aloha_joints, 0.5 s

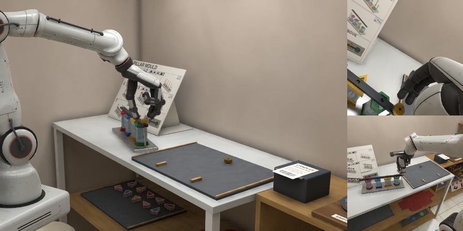R joints 19 -14 120 -27 46 12, 518 -171 943, -1 0 -100, 83 -55 -1, 34, tips 22 39 177, 34 94 178, 9 94 178, -15 57 93, -30 56 85. Torso joints 339. Base. Camera -880 -1124 1350, 84 49 -24, 51 -86 0
[0.324, -0.245, 2.098, -0.468, 0.799, 0.202, 0.25, 0.022, 0.039, 0.177, 0.034, 0.094, 0.178, 0.009, 0.094, 0.178, -0.015, 0.057, 0.093, -0.030, 0.056, 0.085, 0.339, 0.000, 0.000, 0.000]

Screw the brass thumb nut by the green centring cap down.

[0.499, -0.213, 2.072, 0.131, 0.812, -0.781, 0.25, 0.022, 0.038, 0.177, 0.034, 0.094, 0.178, 0.009, 0.094, 0.178, -0.015, 0.058, 0.093, -0.030, 0.056, 0.084, 0.340, 0.000, 0.000, 0.000]
